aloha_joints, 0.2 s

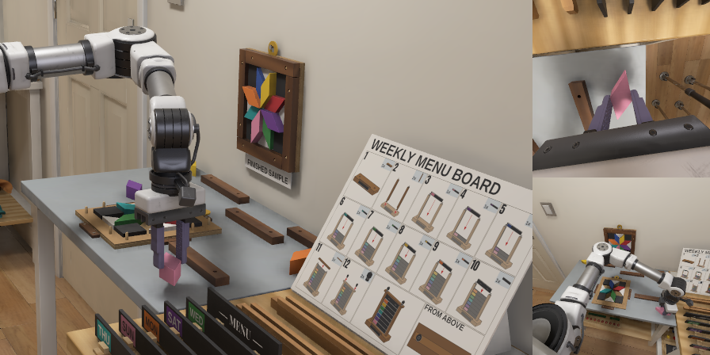R joints -15 97 100 112 88 78 155, 595 -293 57, 0 -1 -100, -94 -33 0, 33. Torso joints 589. Base. Camera 294 -1666 598, 31 91 -27, 95 -31 4
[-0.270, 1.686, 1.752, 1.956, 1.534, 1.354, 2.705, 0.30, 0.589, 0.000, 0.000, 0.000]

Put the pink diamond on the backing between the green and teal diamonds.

[-0.405, 1.737, 1.705, 2.059, 1.481, 1.374, 2.555, 0.24, 0.589, 0.000, 0.000, 0.000]
